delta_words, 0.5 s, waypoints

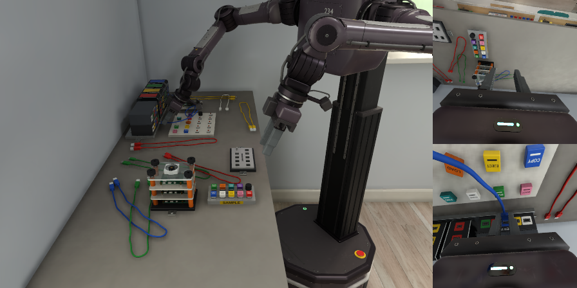R -241 594 1344, -58 81 2, -4 0 -100, 15. L 111 391 722, -38 93 0, -1 -1 -100, 40. Base. Camera 640, -1 47 88, 100 3 0

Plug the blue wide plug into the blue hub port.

R left 2 away 1 close 15 L left 1 away 1 B500500500
